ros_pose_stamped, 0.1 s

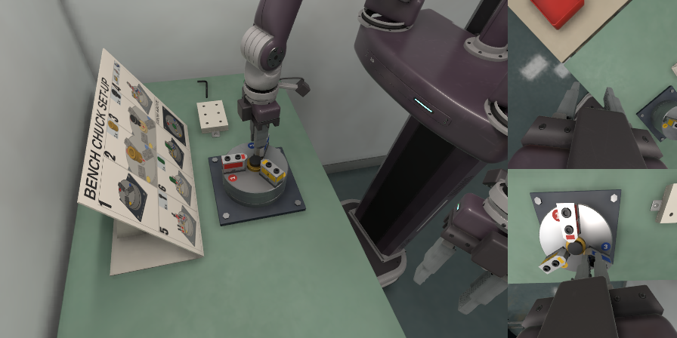R 422 -82 128, -1 1 -100, 0 -100 -1, 12. L 337 349 229, 31 17 -94, 49 -87 1, 48. Base. Camera 633 371 624, -26 -58 -77, -93 37 4
right_pose: {position: {x: 0.4221, y: -0.0820, z: 0.1279}, orientation: {x: -1.000, y: -0.002, z: 0.003, w: 0.003}}
right_gripper: {position: 0.0116}
left_pose: {position: {x: 0.3366, y: 0.3486, z: 0.2292}, orientation: {x: -0.952, y: -0.251, z: -0.171, w: 0.042}}
left_gripper: {position: 0.0479}
base: {forward: 0.0000, left: 0.0000, turn_left: 0.000}

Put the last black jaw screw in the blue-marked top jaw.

right_pose: {position: {x: 0.4226, y: -0.0823, z: 0.1271}, orientation: {x: -1.000, y: -0.004, z: 0.001, w: 0.000}}
right_gripper: {position: 0.0000}
left_pose: {position: {x: 0.3367, y: 0.3483, z: 0.2293}, orientation: {x: -0.952, y: -0.251, z: -0.172, w: 0.043}}
